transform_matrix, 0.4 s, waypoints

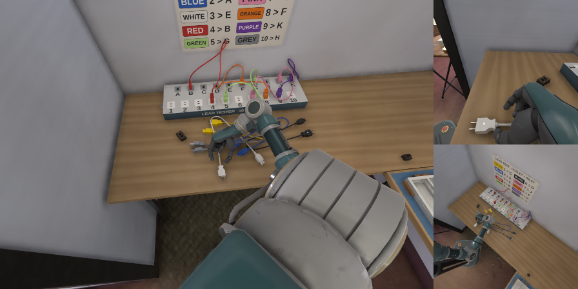R 345 -310 40, -29 46 -84, 84 55 1, 24, tips 15 20 124, 15 73 126, 6 44 75, -10 40 66, -21 39 59. Base. Head -45 57. Camera 101 -54 693, 38 -38 -84, -71 -71 0
matrix: -0.466 0.835 -0.293 0.345 0.695 0.550 0.464 -0.310 0.548 0.013 -0.836 0.040; gripper: 0.024; thumb: 0.015 0.020 0.124; index: 0.015 0.073 0.126; middle: 0.006 0.044 0.075; ring: -0.010 0.040 0.066; little: -0.021 0.039 0.059
base: 0.000 0.000 0.000
head: -0.783 1.001

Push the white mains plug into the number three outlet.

matrix: -0.472 0.835 -0.283 0.325 0.707 0.550 0.444 -0.296 0.526 0.010 -0.850 0.020; gripper: 0.014; thumb: 0.015 0.026 0.125; index: 0.015 0.064 0.126; ring: -0.010 0.041 0.067
